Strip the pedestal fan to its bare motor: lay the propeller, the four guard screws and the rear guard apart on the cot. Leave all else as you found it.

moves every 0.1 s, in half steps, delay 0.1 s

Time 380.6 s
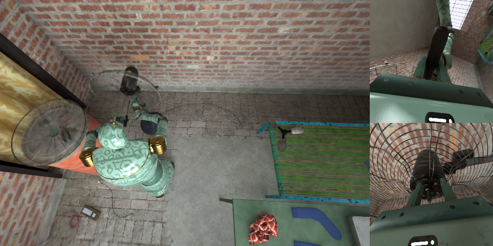C566 R363840470474497597500600503044e441820390 L351841409586448497552586495026e292819360

Le497520483
L501500498e498526479
Le499528477
Le502528477
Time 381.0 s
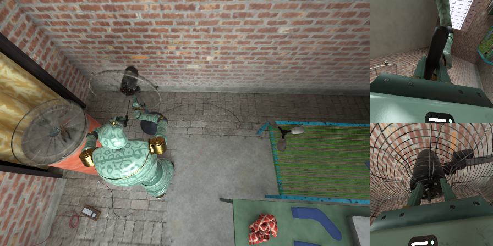C566 R363840470474497597500600503044e441820390 L351841409586449497551586495026e291824356

L501498498e506526478
L501498498498500499500e510526480
Le512526479
Le514528481
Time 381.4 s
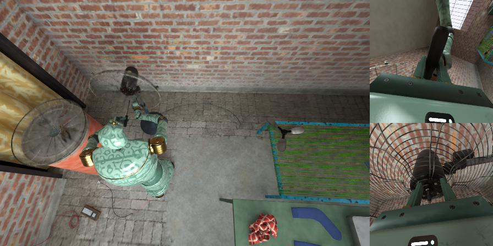C566 R363840470474497597500600503044e441819390 L351841409586448497551586495026e293830351

L501498498e516526482
Le517526483
L503496500e521524485
Le520518490
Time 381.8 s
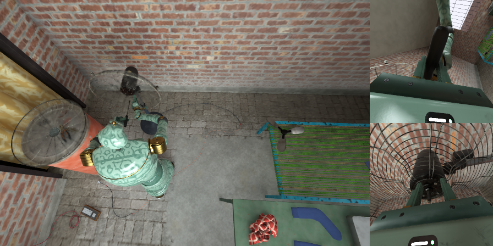C566 R363840470474497597500600503044e441820390 L351841409586449497551586495026e297835347

L500498500
hold
hold
hold
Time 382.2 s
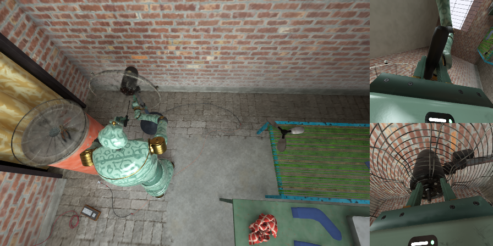C566 R363840470474497597500600503044e441819390 L351841409586449497551586495026e298836346

R500498500
R500496500e504504505 L501496498e494510495
Re509510509 Le489520492
Re512516511 Le485528489
Re513520512 Le483530490
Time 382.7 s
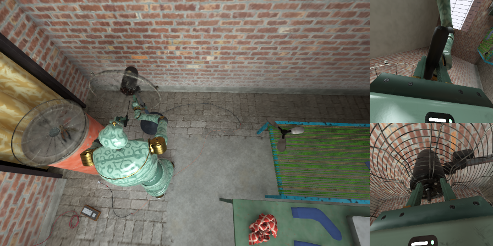C566 R363840470474497597500600503044e442821391 L351841409586449497551586495026e296840345

Re512524514 Le481536489
R501496498e514528515 Le478540489
Re514530518 L500496500e477542491
Re511532518 Le479542492
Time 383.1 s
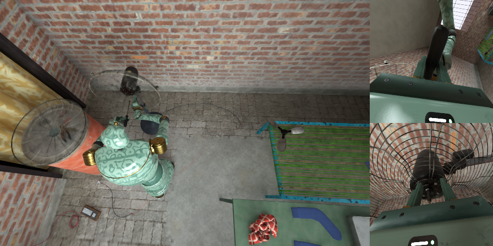C566 R363840470474497597500600503044e445827395 L351841409586449497551586495026e292848342

Re510532517 Le480542493
R500496500e510532517 Le482542494
Re507532517 L498498499e482540497
Re507532517 Le484540498
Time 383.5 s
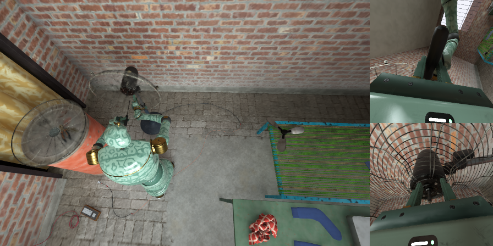C566 R363840470474497597500600503044e447834398 L351841409586449497551586495026e287857341

R500498500e505530516 Le486536499
Re503526512 L500500500e489530502
Re502520511 Le492524501
R501500498e501516508 L501500498500500497500e494518501
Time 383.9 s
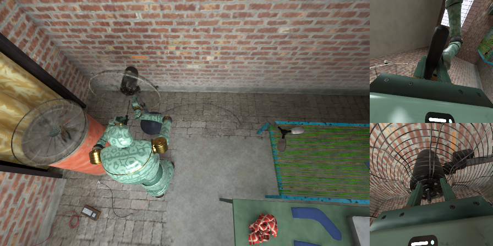C566 R363840470474497596500600503044e448840401 L351841409586449497551586495026e285864341

Re499510504 Le497512500
hold
hold
L498500499
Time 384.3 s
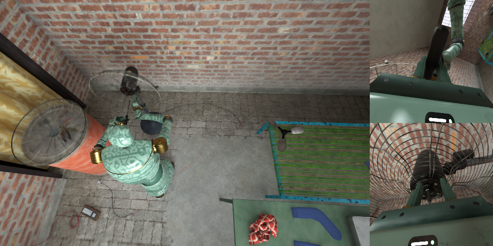C566 R363840470474497596500600503044e448841402 L351841409585448497552585495026e284865341

hold
hold
L504498525502500501500
L505498551
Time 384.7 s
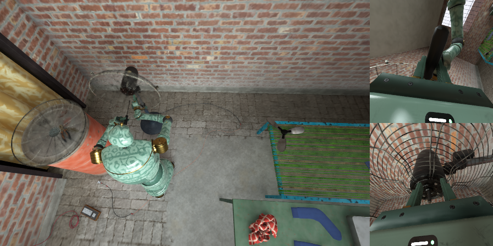C566 R363840470474497596500600503044e448841402 L351841409585448497552585495026e285865343

L507498562500500503500
L506498556
L502498534
hold
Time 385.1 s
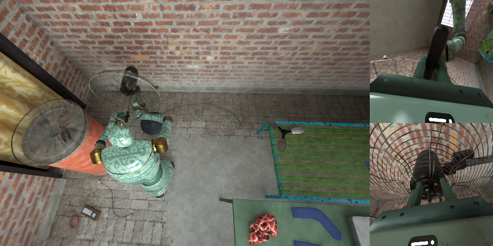C566 R363840470474497596500600503044e448841402 L352841421586449496551586495026e289862352

hold
L501498498
hold
hold
hold
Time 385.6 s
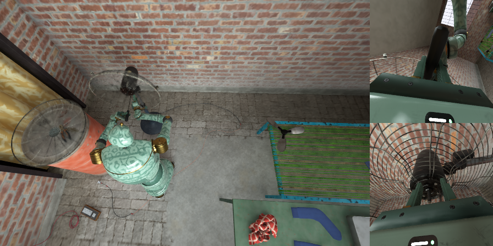C566 R363840470474497596500600503044e448841402 L352841422586449497551586495026e290861354

L502502504506504499500
L505502511510506500500
L505500514507504500500
L503500510
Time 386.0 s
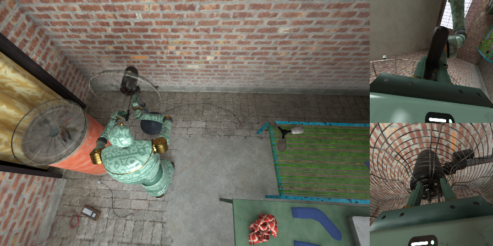C566 R363840470474497596500600503044e448841402 L353841424586449492551586498026e293859358

hold
L500498500
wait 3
L500496500
L500496503
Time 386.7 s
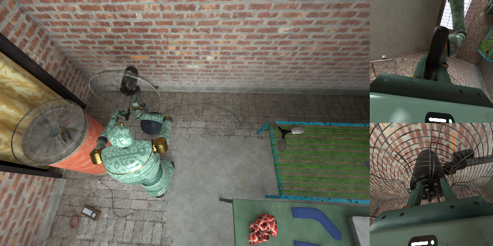C566 R363840470474497596500600503044e448841402 L353841425586449492551586498026e293859359

L500496503
L500498503
L500498503
L502498504
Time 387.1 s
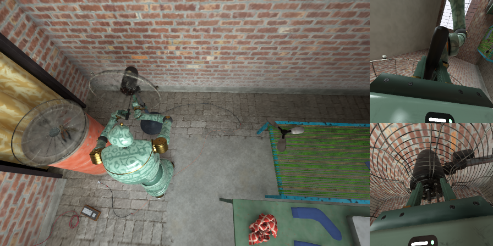C566 R363840470474497596500600503044e448841402 L352841426586449492551586498026e294858360

hold
hold
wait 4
L499500502
hold
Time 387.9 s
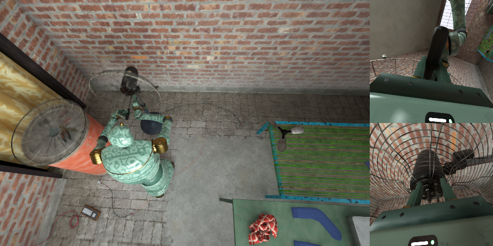C566 R363840470474497596500600503044e448841402 L353841426586449492551586498026e294858361

L500498503
L500498503
hold
hold
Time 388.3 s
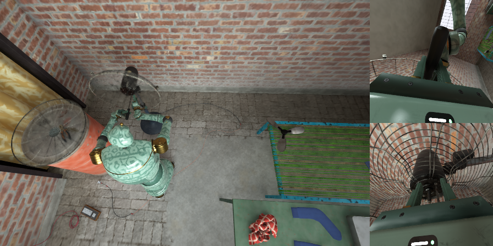C566 R363840470474497596500600503044e448841402 L352841427586449491551586498026e294857361

L500498503500500500500
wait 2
L500498503500500490500
L499496504500500480500
L499494504497500473500
L498494503496502472500
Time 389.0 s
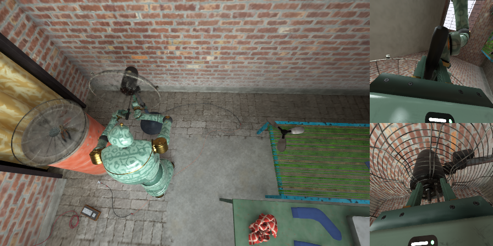C566 R363840469474497596500600503044e448841402 L352841427580441491559581498026e298859362

L498496503497502470500
L498496503497502470500
L498496503496500478500
hold
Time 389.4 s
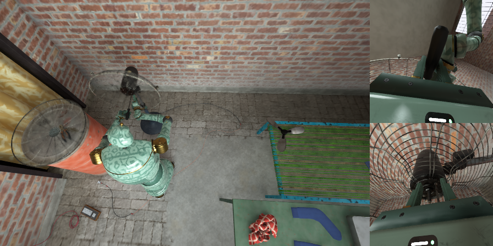C566 R363840470474497596500600503044e448841402 L352840427570429491571570497027e304860363

hold
hold
hold
L498496503496502485500
L498496503496502478500
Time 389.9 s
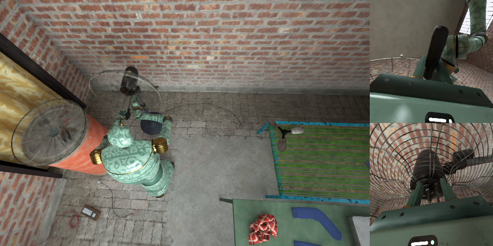C566 R363840470474497596500600503044e448841402 L352840427567426491574567497028e306860363

L498496503496500475500
L498494503496500475500
L498496503497502480500
hold
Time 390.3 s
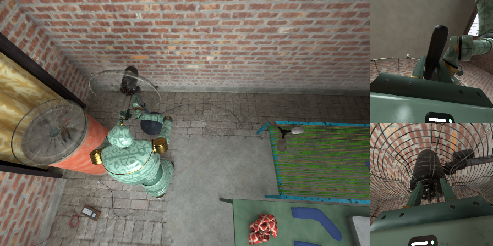C566 R363840470474497596500600503044e448841402 L351840427556418491583556496029e311861365

hold
hold
hold
L500500503497500508500
L502500501497500520500
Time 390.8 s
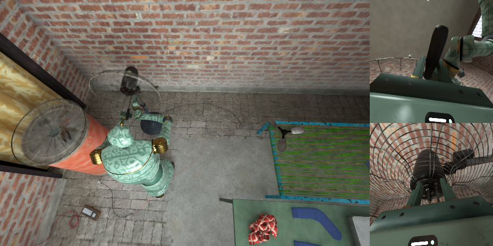C566 R363840470474497596500600503044e448841402 L351840427555417491583556496029e310861364

L503502502500500527500
L503504502502500528500
L503504502500498530500
L503504502500498527500
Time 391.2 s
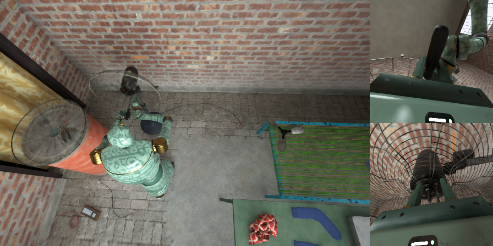C566 R363840470474497596500600503044e448841402 L352840427570430491570571497029e302860363

L502502501500500517500
L502500501500500507500
hold
hold
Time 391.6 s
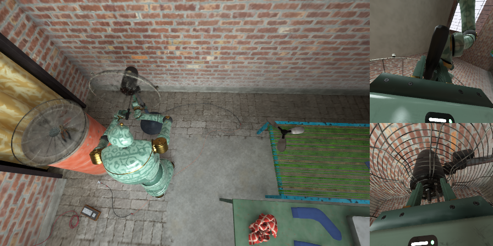C566 R363840470474497596500600503044e448841402 L352841427578437492563578497029e299859362

hold
L498498499
L497498498
L495498496
L495498496500500503500
L497500500500500510500
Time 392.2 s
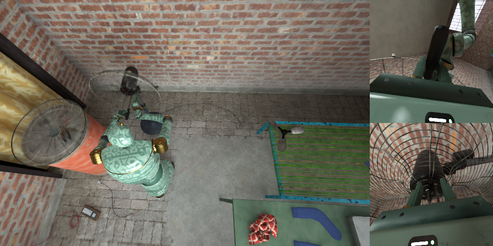C566 R363840470474497596500600503044e448841402 L351841427578438492562578497028e298859361

L500502503501500518500e486494502
L503502502502500524500
L503502502501500526500
L502502501502500528500
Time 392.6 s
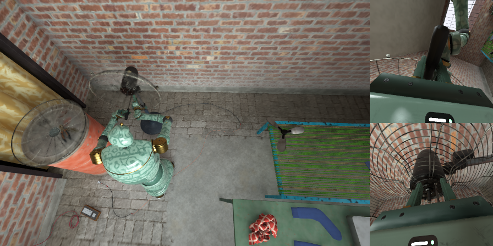C566 R363840470474497596500600503044e448841402 L352841427586450491551586498027e293857361

L502504501500500527500
L502502501500498517500
hold
hold
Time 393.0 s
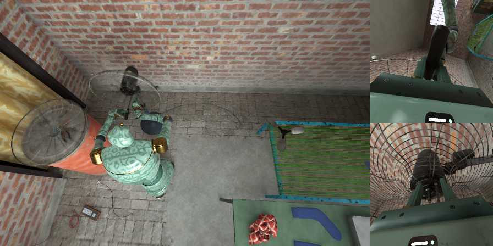C566 R363840470474497596500600503044e448841402 L352842427592463491537593499027e289854361

hold
hold
L498498499498500489500
L500496497498500479500
L502498497499498482500
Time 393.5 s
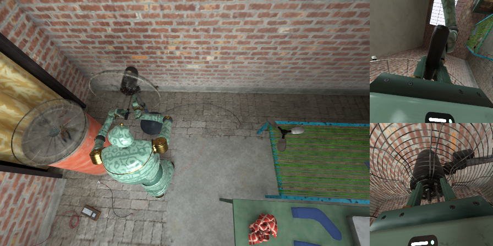C566 R363840470474497596500600503044e448841402 L352842427591461491539592499027e290855361

L504498498500494490500
hold
L500498500498498499500
hold
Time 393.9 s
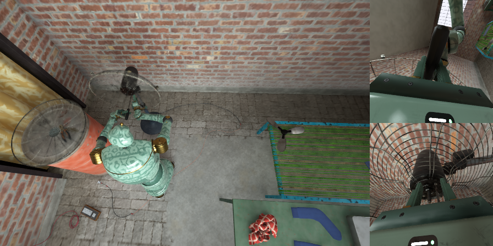C566 R363840470474497596500600503044e448841402 L352841427588452494548588500027e292858360

L500500503
hold
L500500503
hold
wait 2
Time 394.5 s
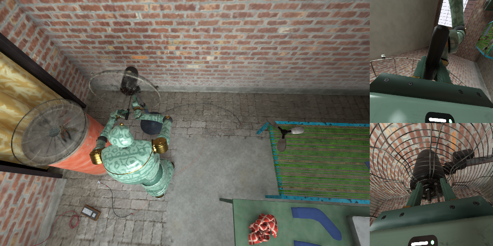C566 R363840470474497596500600503044e448841402 L352841427587452494548588500027e293858360

R495484479495488494506
R492470457487476488500
R493464445485472484500
R491464444485472484500
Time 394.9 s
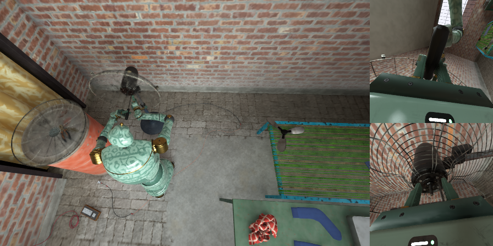C566 R361835462461506592508600497050e455836404 L352841427588452494548588500027e293858360

R490464446486470485500e539444514
R490464446486470485500
R491466444485470484500
R491468444485470484500
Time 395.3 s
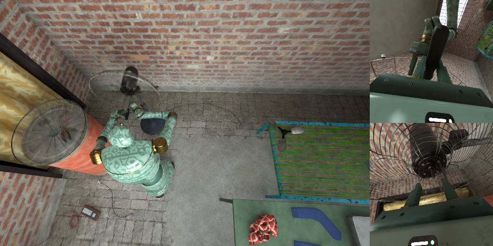C566 R359828451445519582519598490050e461827406 L352841427588452494548588500027e293858360

R492474447485470484500
R493482448485470484500
R493492448485470487500
R495500449488468489500
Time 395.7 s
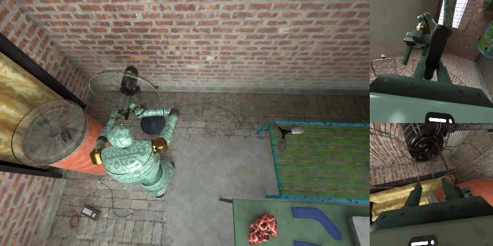C566 R357824438431536562535593485050e468813407 L352841427588452494548588500027e293858360

R494510454491466491500
R494518454492464494500
R495528456494464495500
R496536458494464495500
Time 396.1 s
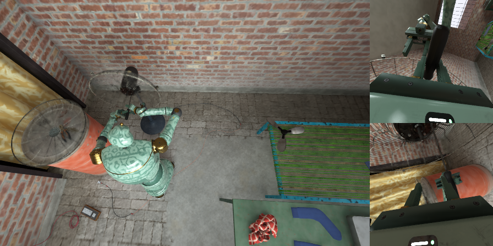C566 R356827428419543540543590490050e473809405 L352841427588452494548588500027e293858360

R498542459494464495500
R498542459494464495500
R499542460494464495500
R500540463494466495500
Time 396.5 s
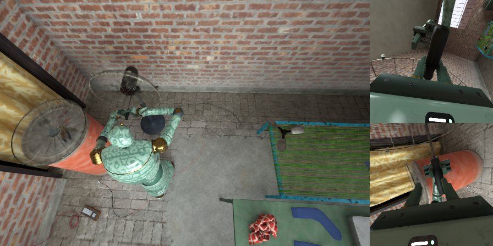C566 R356836420413546519547588497050e475808404 L352841427588452494548588500027e293858360

R499524477497480498500
hold
hold
hold
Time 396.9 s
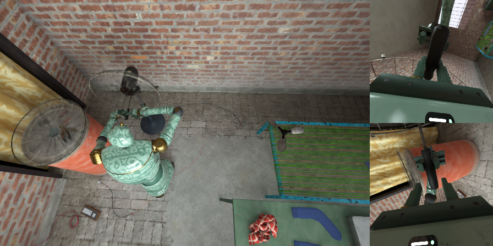C566 R355840416412548507548588501050e475804404 L352841427588452494548588500027e293858360

hold
R479514502500500500486
R456528503
R444534502
R449530502
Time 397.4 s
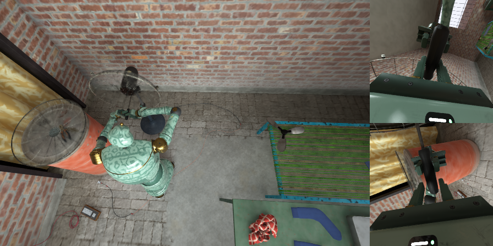C566 R349844417412548507548588501036e470807406 L352841427588452494548588500027e293858360

R470518500500500500500
hold
hold
R502498501
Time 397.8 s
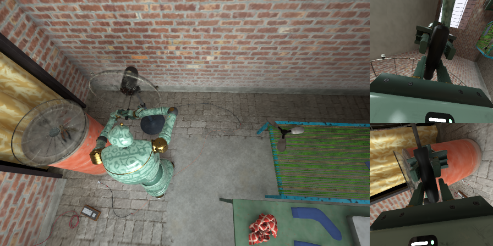C566 R344847417412548507548588500036e464811408 L352841427588452494548588500027e293858360

hold
R500500500500500500464
hold
hold
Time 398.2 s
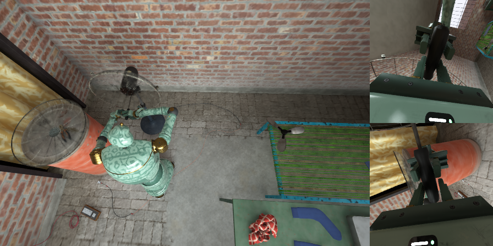C566 R344847417412548507548588500026e464811408 L352841427588452494548588500027e293858360

hold
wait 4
R502500501500500490500 L500498503499500492500
R503502502500500480500 L500496503497500480500
R503502502500500476500 L498494503498500476500
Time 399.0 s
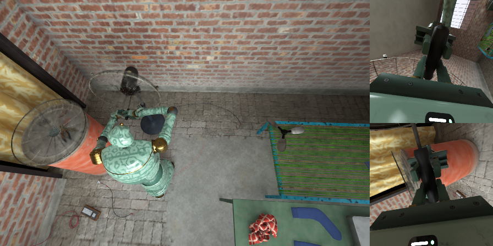C566 R344847417416554506555584500026e462806409 L352841427584446494554584500027e295859360

R502504504499502474500 L498496503497500473500
R502504504501502471500 L498494503497500470500
R504504505500502470500 L498494503496500468500
R505504504500502466500 L498494503496502465500
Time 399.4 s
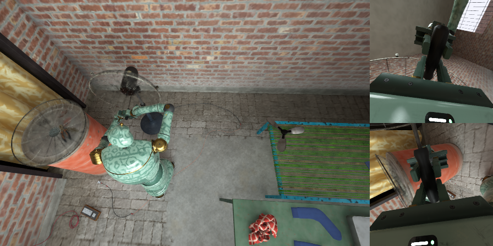C566 R345848417427568506568574499027e457799410 L351841427574433494567574499027e300860361

R506504505500502466500 L498496503496502465500
R504502505500500476500 L498496503498500476500
hold
L498500503498500493500
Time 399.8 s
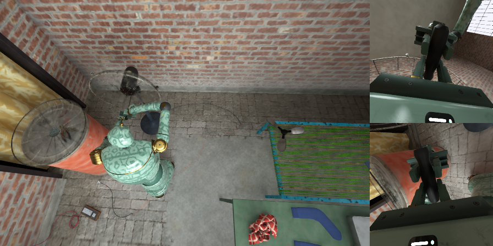C566 R345849417439579506579561498028e450791410 L351840427561421494579561498029e307862362

R502500504502500494500
hold
hold
L498502503499502494510
L498502503499502494507
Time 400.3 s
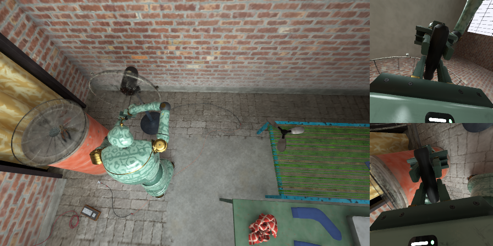C566 R345849417439579506579561498028e450791410 L351840427561421494579561498029e307862362

L502498501
hold
L501500498499500502500
L500502493499498514500
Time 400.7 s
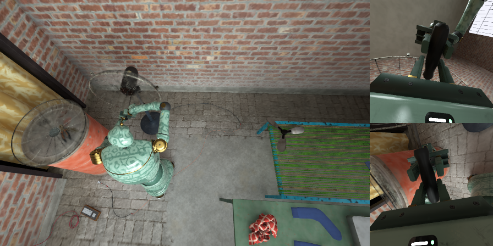C566 R345849417439579506579561498028e450791410 L351840428559420494580559497036e308862363

L501504486501498526500
L501504481502500528500
L503504482503500527500
L503502490501500516500
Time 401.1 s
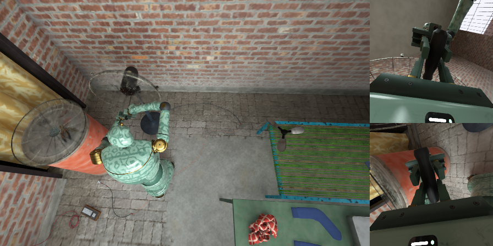C566 R345849417439579506579561498028e450791410 L351840425572431494569572498036e299862358

L500500497
hold
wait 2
L500500500
hold
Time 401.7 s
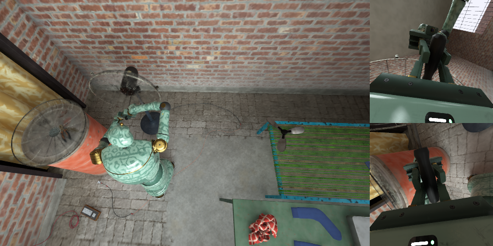C566 R345849417439579506579561498028e450791410 L351841424575434494566575499036e298862357

L499500502
hold
L500500500
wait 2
L500500500500500503465
hold
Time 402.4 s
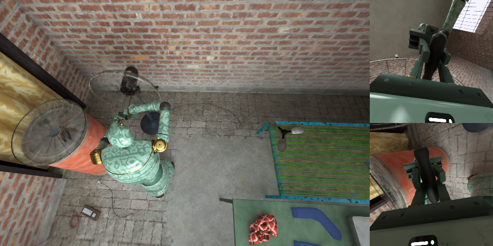C566 R345849417439579506579561498028e450791410 L351841424575435494566576499036e297862358

L500500500500500500500
hold
hold
hold
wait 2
